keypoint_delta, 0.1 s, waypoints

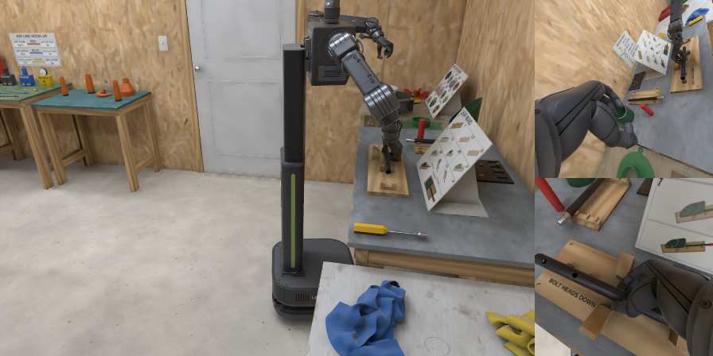R 503 657 1587, -32 74 60, 87 47 -12, 16, tips 13 22 104, 18 51 105, 4 51 105, -10 48 101, -23 49 92. L 596 342 2088, 10 98 -18, -48 21 85, 18, tips 14 -18 91, 14 -61 92, 5 -37 62, -8 -34 55, -18 -32 50. Base. Camera 1595, -1 43 90, 100 3 0

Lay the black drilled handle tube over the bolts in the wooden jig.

R505508499505500500478489503t503516496i499490496m500498499r500501500l501500500 L501500500497501503501499495t501500500i499499500m500500500r500500500l500500500 B500500499
